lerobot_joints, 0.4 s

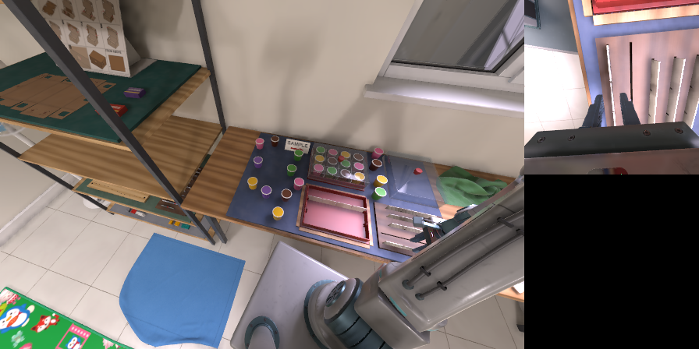R joints 18 27 -17 127 17 28 29, 394 -213 79, 1 0 -100, 97 23 0, 26. Torso joints 502. Base. Camera -12 186 724, 52 29 -81, 48 -88 0
{"j1.pos": 17.9, "j2.pos": 27.1, "j3.pos": -17.0, "j4.pos": 126.7, "j5.pos": 16.7, "j6.pos": 27.9, "j7.pos": 28.7, "grip.pos": 24, "t1.pos": 501.7, "forward.pos": 0.0, "left.pos": 0.0, "turn_left.pos": 0.0}

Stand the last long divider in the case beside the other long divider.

{"j1.pos": 19.8, "j2.pos": 31.0, "j3.pos": -14.6, "j4.pos": 126.8, "j5.pos": 18.9, "j6.pos": 23.9, "j7.pos": 27.0, "grip.pos": 24, "t1.pos": 501.7, "forward.pos": 0.0, "left.pos": 0.0, "turn_left.pos": 0.0}
